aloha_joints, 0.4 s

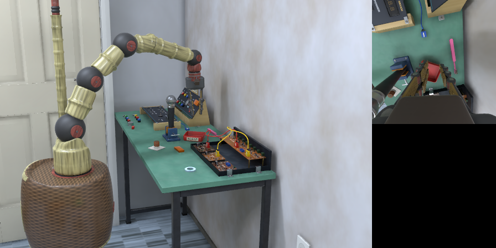R joints -34 28 14 66 -3 70 -58, 623 383 132, 5 -3 -100, 100 6 4, 32. Torso joints 16. Base. Camera 343 -1860 707, 10 96 -27, 99 -10 0
[-0.591, 0.489, 0.246, 1.149, -0.050, 1.228, -1.018, 0.25, 0.016, 0.000, 0.000, 0.000]

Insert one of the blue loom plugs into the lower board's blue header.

[-0.717, 0.598, 0.239, 1.072, -0.063, 1.252, -1.031, 0.25, 0.016, 0.000, 0.000, 0.000]
